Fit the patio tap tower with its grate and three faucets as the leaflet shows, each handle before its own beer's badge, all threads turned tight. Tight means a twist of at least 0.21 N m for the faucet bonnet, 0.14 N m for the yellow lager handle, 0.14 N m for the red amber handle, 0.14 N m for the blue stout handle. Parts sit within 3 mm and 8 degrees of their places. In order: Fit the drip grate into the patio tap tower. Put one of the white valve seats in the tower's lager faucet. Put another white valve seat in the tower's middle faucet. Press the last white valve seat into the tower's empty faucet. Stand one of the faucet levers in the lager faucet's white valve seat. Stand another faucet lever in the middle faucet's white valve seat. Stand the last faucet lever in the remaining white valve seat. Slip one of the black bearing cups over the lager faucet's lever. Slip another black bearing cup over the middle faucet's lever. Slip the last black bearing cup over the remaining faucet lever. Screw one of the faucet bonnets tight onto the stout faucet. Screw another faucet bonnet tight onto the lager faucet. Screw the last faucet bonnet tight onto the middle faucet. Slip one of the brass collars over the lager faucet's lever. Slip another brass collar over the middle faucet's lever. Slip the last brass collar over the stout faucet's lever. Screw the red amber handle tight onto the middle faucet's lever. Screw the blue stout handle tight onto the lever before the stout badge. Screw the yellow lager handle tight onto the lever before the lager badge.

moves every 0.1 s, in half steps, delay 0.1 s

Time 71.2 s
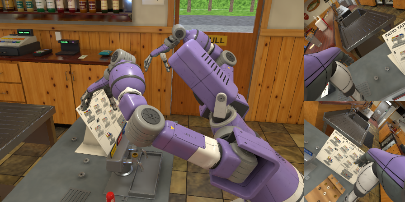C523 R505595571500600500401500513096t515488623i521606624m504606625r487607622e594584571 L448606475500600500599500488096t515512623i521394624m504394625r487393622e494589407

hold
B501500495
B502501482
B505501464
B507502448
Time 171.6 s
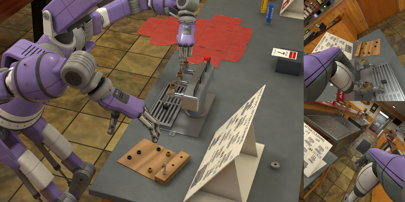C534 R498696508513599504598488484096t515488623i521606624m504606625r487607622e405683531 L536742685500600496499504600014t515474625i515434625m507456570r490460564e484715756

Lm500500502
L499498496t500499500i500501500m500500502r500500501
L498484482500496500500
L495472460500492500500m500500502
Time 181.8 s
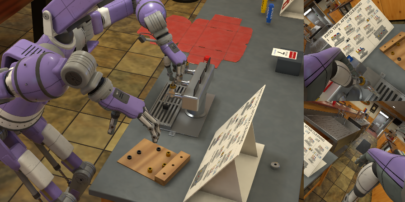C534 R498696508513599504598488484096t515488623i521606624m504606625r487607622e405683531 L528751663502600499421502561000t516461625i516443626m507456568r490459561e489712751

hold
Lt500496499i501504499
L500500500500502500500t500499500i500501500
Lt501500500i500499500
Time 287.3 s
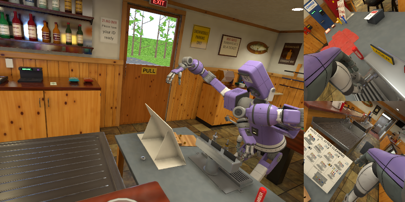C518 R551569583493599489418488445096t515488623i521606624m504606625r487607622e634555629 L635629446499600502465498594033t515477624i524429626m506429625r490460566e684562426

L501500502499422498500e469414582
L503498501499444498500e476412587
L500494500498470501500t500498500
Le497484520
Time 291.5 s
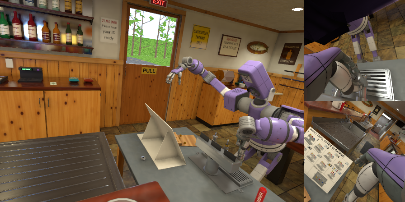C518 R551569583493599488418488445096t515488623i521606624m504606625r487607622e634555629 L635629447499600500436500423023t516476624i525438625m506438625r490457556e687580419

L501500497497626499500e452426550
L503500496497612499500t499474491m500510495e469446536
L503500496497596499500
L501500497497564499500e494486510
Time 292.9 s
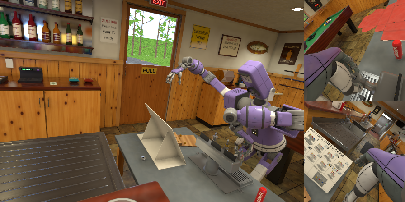C518 R551568583493599488418488445096t515488623i521606624m504606625r487607622e634555629 L635629447499600500403499525028t517478624i525435626m506436626r490457556e677567429

Lt500504499
Lt500502500i500497500
Lt499499500i499497500m500497500r500502505
Lt499496501m500497500r500503506
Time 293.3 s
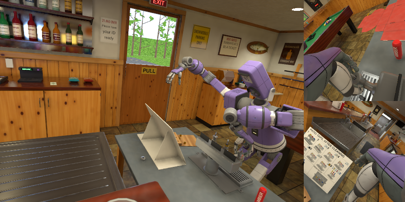C518 R551568583493599488418488445096t515488623i521606624m504606625r487607622e634555629 L635629447499600500403499525035t517481624i525431626m506432626r490457556e677567429

L500500500500466500500r500503507
L501500502500418500500t499498500r500501505e508512489
L499500503500386500500
L498500501500376500500r500499502e533510473
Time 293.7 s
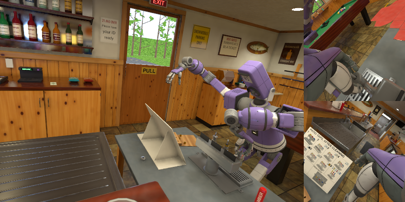C518 R551568583493599488418488445096t515488623i521606624m504606625r487607622e634555629 L635629447499600499401499489035t515479625i524429626m506429626r490460564e677569428

L499500503500378500500t500499500e547504469
L499498503500374500500t500498500
L498498501500374500500
L498500501501374502500
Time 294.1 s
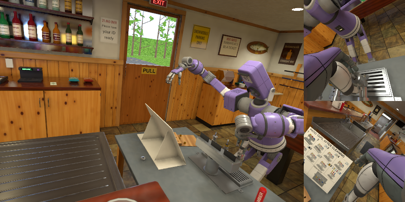C518 R551569583493599488418488445096t515488623i521606624m504606625r487607622e634556629 L635629448500600498445499417034t514478625i524429626m506429626r490460565e686570422

L498500501501376502500
L498498501501374502500
L498498501503378501500
L497498499501380502500t501498500
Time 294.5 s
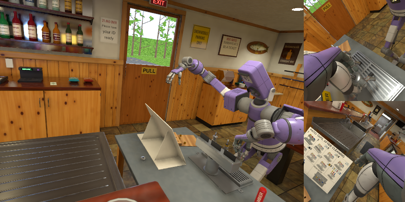C518 R551568583493599488418488445096t515488623i521606624m504606625r487607622e634555629 L634629447502600498528498404034t514478625i524429626m506429626r490460565e706572414

L497498499501388502500
L498498501502400504500t502498499
L499498503501408502500e544508497
L499498503499412503500e527524495
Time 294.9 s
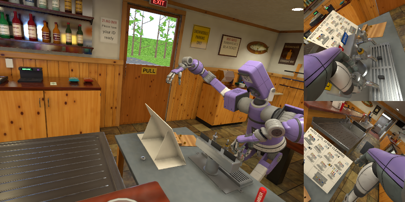C518 R551568583493599488418488445096t515488623i521606624m504606625r487607622e634555629 L634629447502600501586498450033t515477624i524429626m506429626r490460565e722572412

L497500499499412503500e506532495
L499500498498410501500e487532493
L499498498498400501500e460524496
L499498498498390501500t500499500
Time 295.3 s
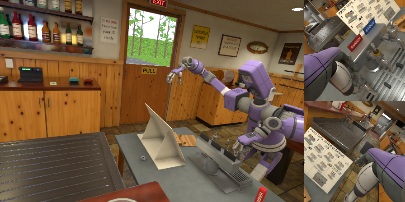C518 R551568583493599488418488445096t515488623i521606624m504606625r487607622e634555629 L634629447502600502599498511033t516477624i524429626m506429626r490460565e724577411

L499500498498380501500
L499498498498374501500e385464522
L499498498497378499500e380462534
L502498499496376497500e383446548
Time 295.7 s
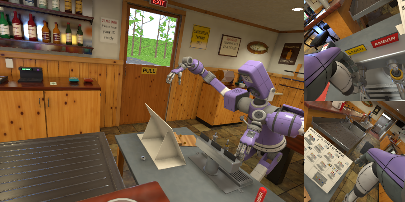C518 R551568583493599488418488445096t515488623i521606624m504606625r487607622e634555629 L634629447500600503567498574033t516477624i524429626m506429626r490460565e708575413

L503500501496374497500e392432561
L504498498496374497500e411428567
L504496498496374497500t500499501e427444563
L503496501498378496500e441460556
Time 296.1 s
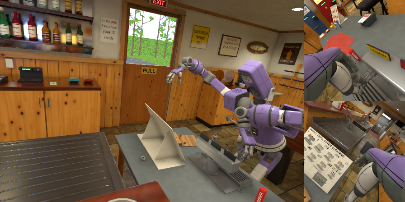C518 R551569583493599488418488445096t515488623i521606624m504606625r487607622e634555629 L635629446498600502476498597033t515477624i524429626m506429626r490460565e687564424

L502498504498398496500e457448559
L502500504499422498500e467414583
L501498502498442501500e476412587
L499494498498470501500t500499499e488450554
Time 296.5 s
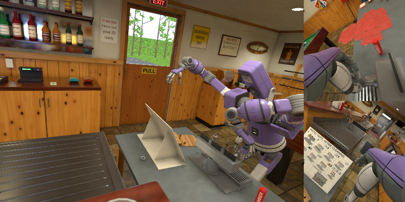C518 R551568583493599489418488445096t515488623i521606624m504606625r487607622e634555629 L635629447499600500421499561034t515478625i524429626m506429626r490460565e677552437

L501498497
L501500497502500499500
hold
Li500506500m500505500r500500501
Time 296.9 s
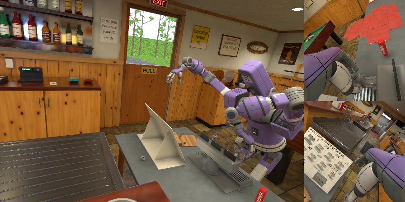C518 R551568583493599488418488445096t515488623i521606624m504606625r487607622e634555629 L635629446499600500416499554034t515478624i524429626m506429626r490460565e676545444

Lt500499500m500506500
Li500507500m500506500
Li500507500m500506500
Li500507500m500506500
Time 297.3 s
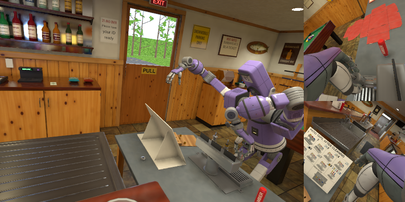C518 R551568583493599488418488445096t515488623i521606624m504606625r487607622e634555629 L635629446499600500416499554028t515479624i524436626m506435626r490460566e676545443

Lt501495499i499503499m500502499
Lt502485497i498506497m500505497r500500498
Lt502475494i498510496m500509495r500500497
L500500500500518500500t503473492i498513495m500512494r500500497e506504490
L500500500500564500500t503473492i498515495m499513494r500500497e522526457
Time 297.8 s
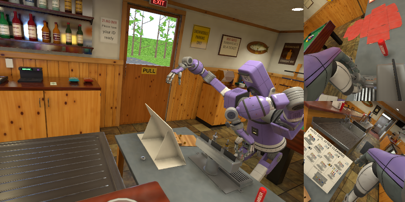C518 R551569583493599488418488445096t515488623i521606624m504606625r487607622e634555629 L635629446499600500416499554025t515477624i524437626m506437625r490460565e676546443

L499500498500604500500r500500497e540548427
L496500497501620502500m499512495r500500497e553554420
L495500498501622502500t501474492r500500497e561552427
L496500500500624500500e575546431
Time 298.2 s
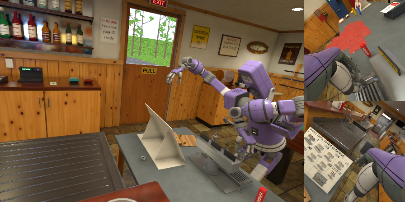C518 R551568583493599488418488445096t515488623i521606624m504606625r487607622e634555629 L635629446499600501462499592024t516476624i525438626m505438625r490459561e683553432

L496500502500622500500r500499497e588556431
L496500502501622502500e601568435
L496500502501622502500
L497500504501626502500r500499499
